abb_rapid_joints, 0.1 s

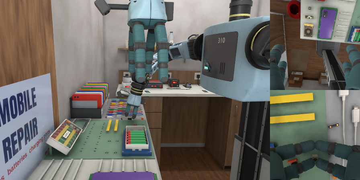R joints 75 81 -103 130 -125 65 -22, 381 -302 16, 24 -4 -97, -17 -99 0, 0, tips 18 -7 108, 19 7 108, -19 8 109, -19 -8 109. L joints 119 62 -93 112 -68 106 -37, 403 249 314, 0 0 -100, 0 -100 0, 112, tips 19 66 131, 19 -66 131, -19 -66 131, -19 66 131. Torso joints 781. Base. Camera 467 617 351, -12 -97 -20, -99 12 1
T_ROB_R: MoveAbsJ [74.9,81.2,-103.5,130.3,-124.8,64.6,-22.1], vmax, fine, tool0;
T_ROB_R: g_MoveTo 0.0;
T_ROB_R: Set_thumb [18.3,-6.5,108.2];
T_ROB_R: Set_index [18.6,6.9,108.2];
T_ROB_R: Set_middle [-18.6,8.4,109.5];
T_ROB_R: Set_ring [-18.6,-8.1,109.4];
T_ROB_L: MoveAbsJ [119.5,61.9,-92.8,112.1,-67.9,106.1,-37.1], vmax, fine, tool0;
T_ROB_L: g_MoveTo 111.7;
T_ROB_L: Set_thumb [18.6,66.1,131.0];
T_ROB_L: Set_index [18.6,-66.1,131.0];
T_ROB_L: Set_middle [-18.6,-66.1,131.0];
T_ROB_L: Set_ring [-18.6,66.1,131.0];
Set_torso [780.6];
Set_base [0.0,0.0,0.0];

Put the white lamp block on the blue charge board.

T_ROB_R: MoveAbsJ [77.5,77.1,-103.2,134.8,-124.3,69.9,-16.8], vmax, fine, tool0;
T_ROB_R: Set_thumb [18.2,-5.8,107.6];
T_ROB_R: Set_index [18.6,5.7,107.3];
T_ROB_R: Set_middle [-18.6,5.2,107.6];
T_ROB_R: Set_ring [-18.6,-5.3,107.6];
T_ROB_L: MoveAbsJ [119.4,62.0,-92.8,112.1,-68.0,106.0,-37.1], vmax, fine, tool0;
